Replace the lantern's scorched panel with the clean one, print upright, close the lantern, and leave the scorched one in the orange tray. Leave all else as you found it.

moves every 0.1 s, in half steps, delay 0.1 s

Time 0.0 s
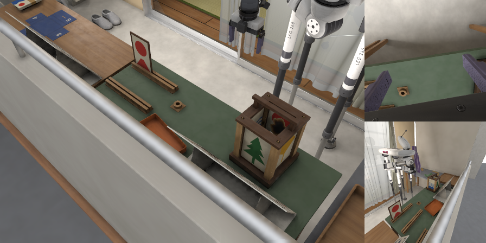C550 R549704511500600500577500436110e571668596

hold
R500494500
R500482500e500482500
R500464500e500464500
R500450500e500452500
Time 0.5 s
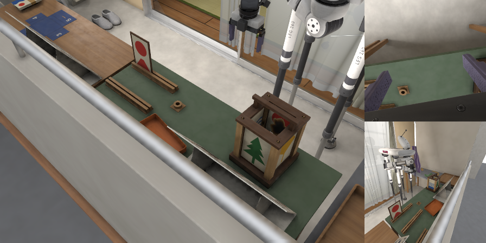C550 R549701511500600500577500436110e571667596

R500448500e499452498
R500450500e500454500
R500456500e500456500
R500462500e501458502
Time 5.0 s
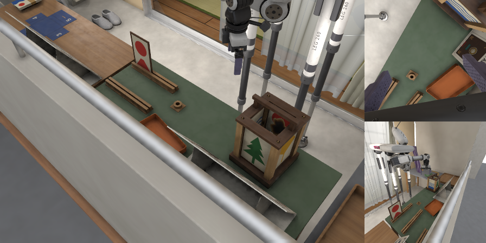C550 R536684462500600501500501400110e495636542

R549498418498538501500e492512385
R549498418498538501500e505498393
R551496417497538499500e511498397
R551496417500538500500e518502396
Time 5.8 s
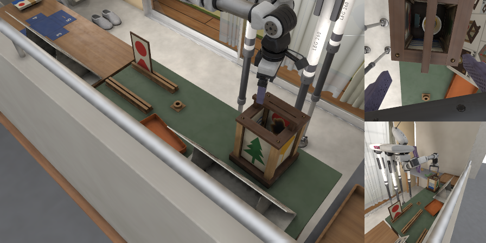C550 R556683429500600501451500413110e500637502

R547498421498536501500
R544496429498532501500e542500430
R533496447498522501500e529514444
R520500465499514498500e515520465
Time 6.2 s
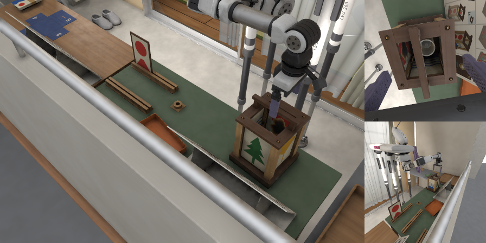C550 R566682414500600501431500427110e509636486

R508500485e508508485
Re502504495
R500498500498500501500
hold
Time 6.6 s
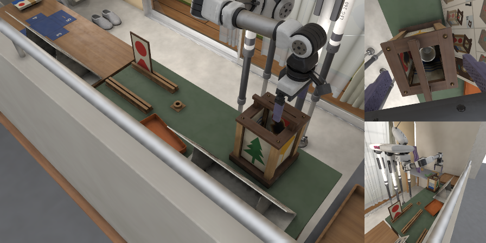C550 R567682411500600500428500430110e511638481

R498502501500500500460
R497506506500500500460
R495514516500500500460
R487528532
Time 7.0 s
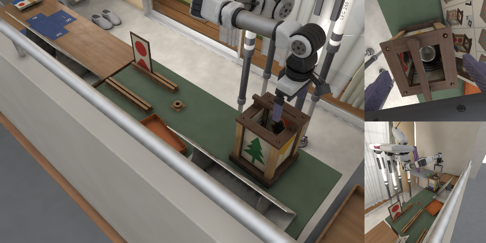C550 R567683412500600500428500430104e511639481

R480540544500500500460
R479550547500500500462
R482552543
R488550529
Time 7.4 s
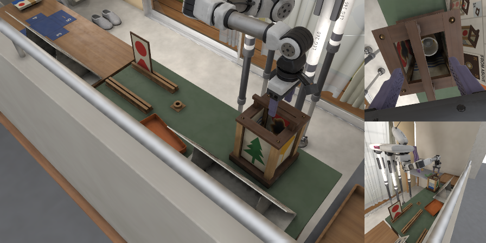C550 R563692420500600500428500430070e505642488

R493546517
R497544508
R498542505
R498536501
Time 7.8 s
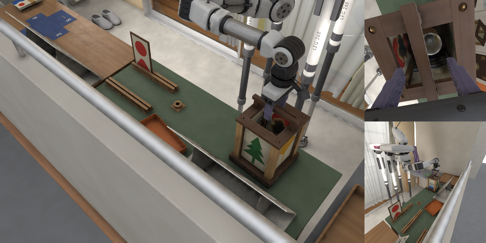C550 R562701423500600500428500430057e501646491

R500528500
R500516500
hold
hold
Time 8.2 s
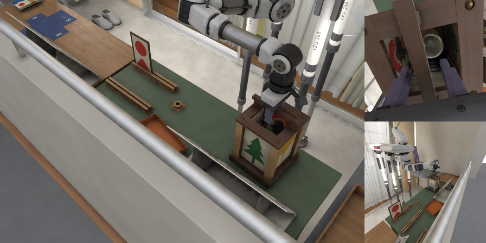C550 R562706424500600500428500430045e500649491

R500498500500500500460
R500500500500500500460
R500500500500500500460
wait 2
R500500500500500500466
hold
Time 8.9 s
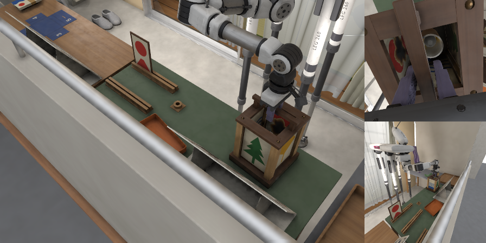C550 R562706424500600500428500430019e500649491

hold
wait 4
R500488500
R500472500
R498452501
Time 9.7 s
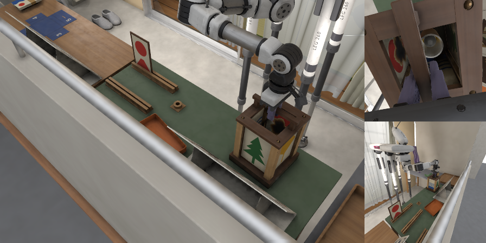C550 R562706424500600500428500430015e500648491

R491442509
R471446531
R446460556
R430478573
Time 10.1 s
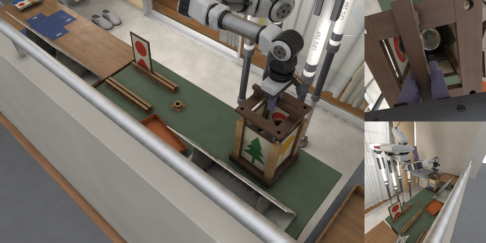C550 R559695426500600500428500430015e500644495

R425492580
R423500581
R423500581
R423500581e481530610
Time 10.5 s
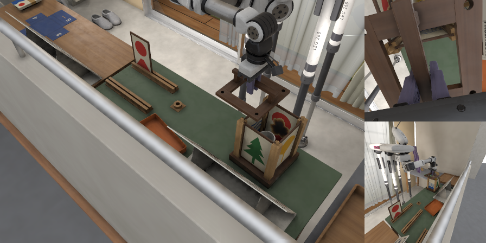C550 R544693442500600500428500430015e492645516

R423502581
R424508578
R427518577e511502616
R436542567e515504603
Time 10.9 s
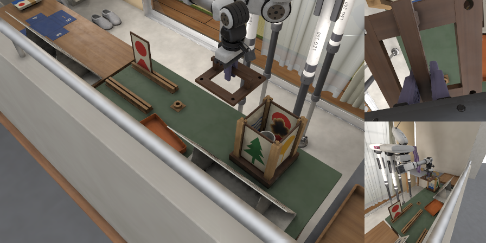C550 R526694460500600500428500430015e490652546

R449568554e510528580
R469592532
R487606514
R497610504
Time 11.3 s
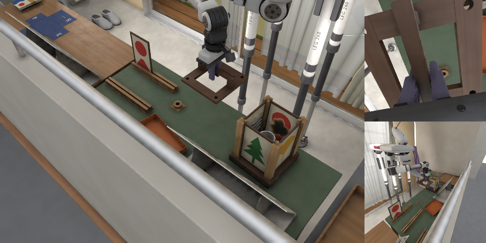C550 R517706470500600500428500430015e492657557

R500608500
R500608500
R502610499
R502610499
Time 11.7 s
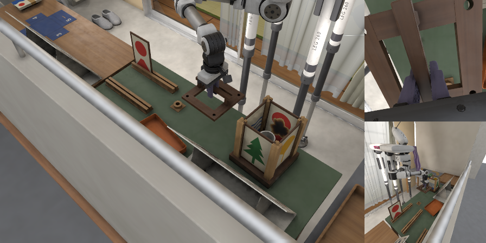C550 R517733470500600501428501430015e490671557

R502606499
R500592500e502556499
R500576500e503546496
R500554500
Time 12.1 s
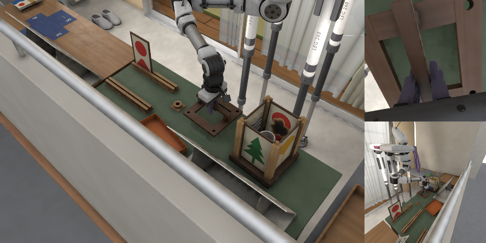C550 R517752470500600501428500430015e490679556

R502538499
R500528500
R500522500498500501530
R500514500
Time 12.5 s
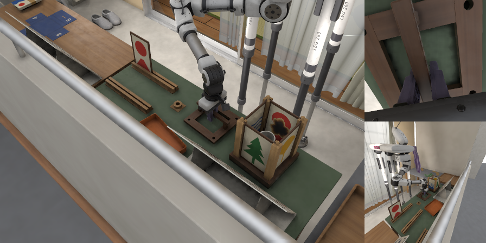C550 R517762470500600501428500430015e491685555

hold
hold
hold
hold
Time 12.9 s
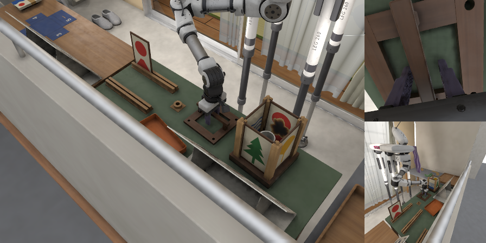C550 R517763470500600500428500430045e491685555

hold
hold
R500486500
R500470500
R500446500
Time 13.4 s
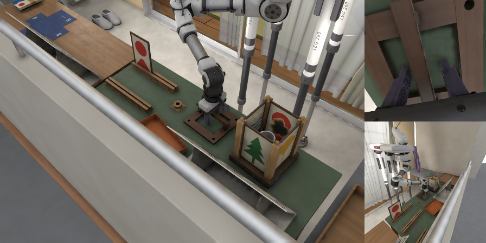C550 R517762470500600500428500430045e491685555

R501426502502500499540
R498404501502500499540e498454505
R500394500500500500540e499450507
R502388499500500500540
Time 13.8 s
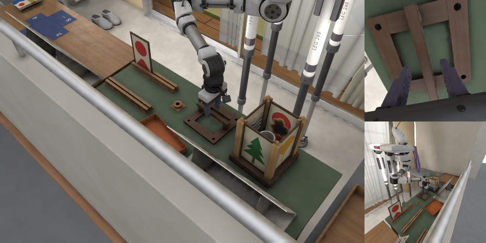C550 R517745470500600500428500430054e490674557

R505386497500500500540
R513386491500500500535
R523390483
R538398473
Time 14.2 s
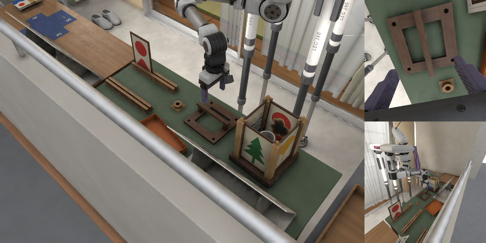C550 R518724469499600500428499430091e491665556

R551408464
R566422454
R576436447
R585452442
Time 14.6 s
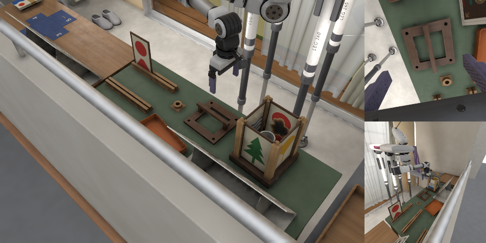C550 R530703461499600500428499430110e490650540

R590464439
R593474436e516468383
R594482435
R594486435
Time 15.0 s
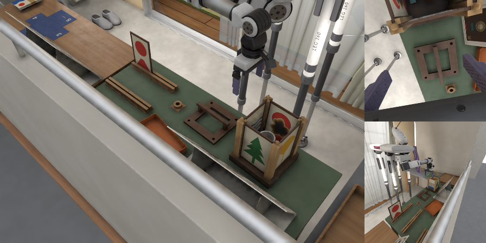C550 R547696450499600500428499430110e492644522

R594486437e541480388
R593484436e542508381
R593484436501500497500e546512386
R587486438e554498401
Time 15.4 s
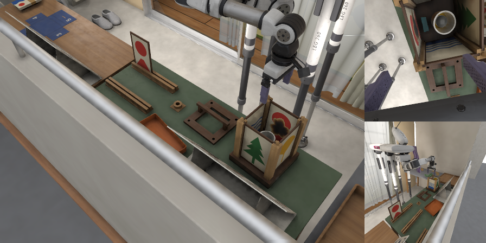C550 R569693435499600500428500430110e502642492

R579488447e556486421
R557492463498500501500e544490445
R534494475
R514498488
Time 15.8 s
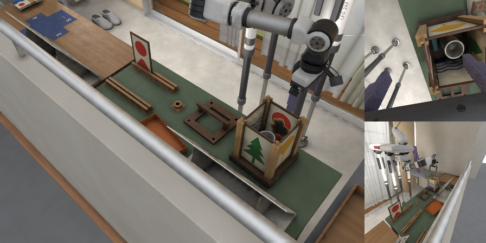C550 R583690426499600501428500430110e512639480

hold
hold
hold
R496508505496500497460
R490520512492500493460
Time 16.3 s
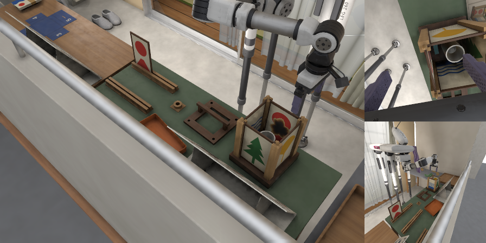C550 R584690425500600500428500430110e512639479

R480536522485500485460
R470548529479500477500
R466556534475500475460
R468558533476500476460
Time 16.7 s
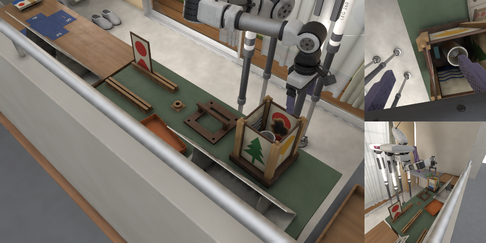C550 R580698429512599488428500430083e499650494

R477556525482500482460
R486550516487500489500
R493548508495500494500
R496546505498500496500
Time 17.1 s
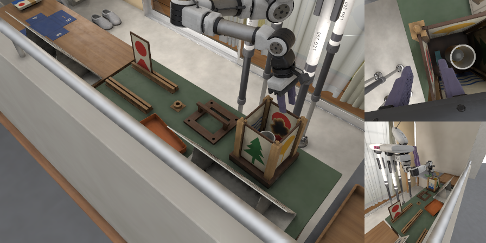C550 R575708434522595477428500430036e492660505

R499540503
R498532501
R500518500
hold
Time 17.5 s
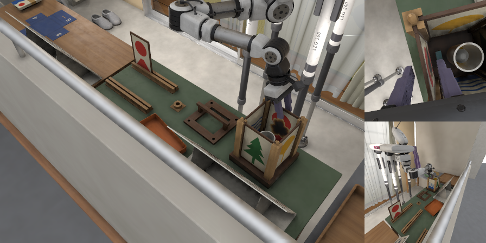C550 R575717434524594476428500430036e491665506

hold
R500498500500500500464
hold
hold
hold
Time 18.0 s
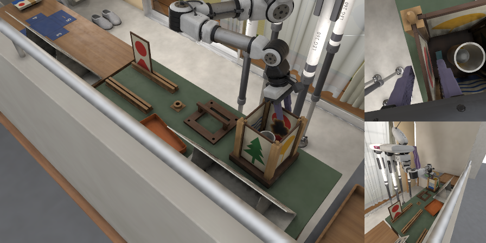C550 R575718434524594476428500430032e491665506

hold
hold
hold
hold
R500500500500500500500
